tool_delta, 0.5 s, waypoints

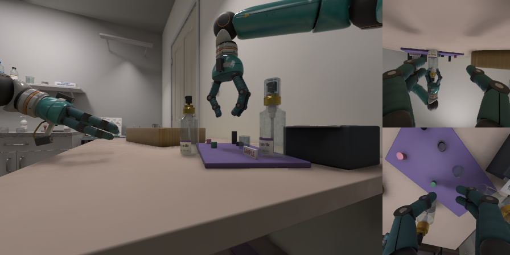R 100 -46 433, 1 100 -1, 76 -1 -66, 37, tips 0 -27 146, 12 27 147, -12 26 146. L -206 8 398, 87 37 32, -35 0 94, 80, tips 0 49 145, 12 -48 147, -12 -48 147. Base. Head -25 0. Camera 922, 0 0 100, 100 0 0

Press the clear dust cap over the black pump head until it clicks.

R535533538501500500499t500500499i500500500m500500500 L500500500500500500499t500500500i500501500m500501500 E501500
